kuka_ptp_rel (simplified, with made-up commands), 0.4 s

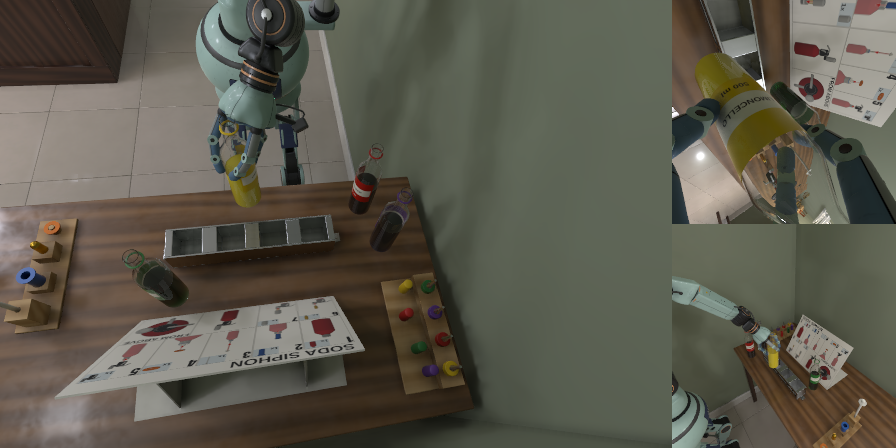R joints -9 7 122 -66 32 101, 488 -38 276, 49 -39 -78, 62 -48 63, 52, tips 0 -68 145, 14 10 150, -13 10 150. Torso joints 263. Base. Camera 876 44 811, -43 15 -89, 14 99 10

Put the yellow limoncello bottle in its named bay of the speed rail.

PTP_REL {A1 0.73, A2 6.42, A3 -6.05, A4 -0.36, A5 -0.98, A6 -0.88}
GRIP(36.9)
